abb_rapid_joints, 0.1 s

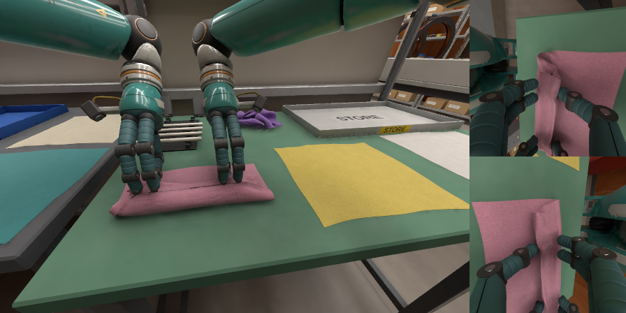R joints 89 20 -82 50 117 -105 -135, 419 -36 32, -62 -3 -79, -78 -5 62, 27, tips 0 -22 145, 12 21 146, -12 21 146. L joints 85 31 -79 62 -63 102 52, 414 85 35, -62 -5 -78, 78 5 -63, 26, tips 0 22 145, 12 -21 147, -12 -21 147. Torso joints 483. Base. Head -9 31. Camera 197 -13 201, 84 -13 -52, -15 -99 0
T_ROB_R: MoveAbsJ [88.9,19.7,-82.2,49.8,116.6,-104.7,-135.3], vmax, fine, tool0;
T_ROB_R: g_MoveTo 26.6;
T_ROB_R: Set_thumb [0.0,-22.5,145.2];
T_ROB_R: Set_index [11.5,21.2,146.5];
T_ROB_R: Set_middle [-11.5,21.2,146.4];
T_ROB_L: MoveAbsJ [84.9,31.2,-79.2,61.8,-62.7,102.4,51.6], vmax, fine, tool0;
T_ROB_L: g_MoveTo 26.3;
T_ROB_L: Set_thumb [0.0,22.2,145.3];
T_ROB_L: Set_index [11.5,-21.1,146.7];
T_ROB_L: Set_middle [-11.5,-21.2,147.0];
Set_torso [482.9];
Set_base [0.0,0.0,0.0];
Set_head [-8.5,31.4];

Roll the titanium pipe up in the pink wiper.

T_ROB_R: MoveAbsJ [89.4,18.7,-82.2,47.4,115.8,-105.0,-136.5], vmax, fine, tool0;
T_ROB_R: g_MoveTo 26.4;
T_ROB_R: Set_thumb [0.0,-22.2,145.2];
T_ROB_R: Set_index [11.5,22.1,146.4];
T_ROB_R: Set_middle [-11.5,21.4,146.4];
T_ROB_L: MoveAbsJ [85.6,30.5,-79.4,60.1,-63.4,102.5,50.8], vmax, fine, tool0;
T_ROB_L: g_MoveTo 25.9;
T_ROB_L: Set_thumb [0.0,22.1,145.2];
T_ROB_L: Set_index [11.5,-21.4,147.2];
T_ROB_L: Set_middle [-11.5,-21.0,147.0];
Set_base [-0.1,-0.1,0.0];
